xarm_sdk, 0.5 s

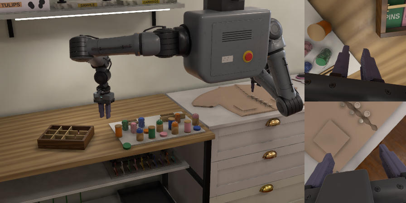R 307 -470 149, 36 -31 -88, -64 -77 0, 94. L 431 410 105, 1 1 -100, 73 69 1, 26. Camera -1267 833 812, 87 -35 -35, -38 -92 -2
right.set_servo_cartesian([306.8, -470.4, 149.0, 179.8, -28.5, -39.8])
right.set_gripper_position(850)
left.set_servo_cartesian([430.6, 409.7, 104.7, 179.5, 0.0, 133.5])
left.set_gripper_position(234)

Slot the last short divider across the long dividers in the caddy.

right.set_servo_cartesian([306.7, -470.5, 149.0, 179.8, -28.5, -39.9])
left.set_servo_cartesian([430.2, 281.9, 106.4, 179.9, 0.1, 118.6])
